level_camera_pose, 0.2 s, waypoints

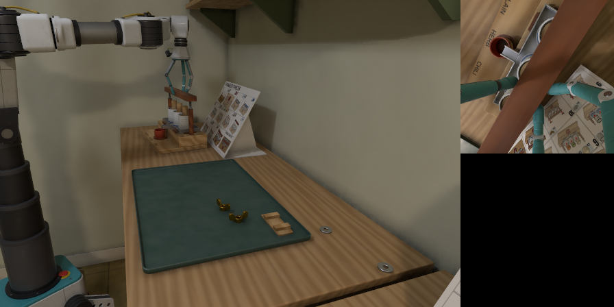R -226 198 1473, -3 100 -1, 90 3 44, 38, tips 0 -36 199, 15 12 198, -17 12 197. Base. Camera 426, 0 32 95, 100 -1 0
R444550618497600499590503544038t500500500i500500500m500500500 B500500500

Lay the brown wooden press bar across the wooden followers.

R444550618497600498590503544023t500515497i499489498m499491499 B500499500
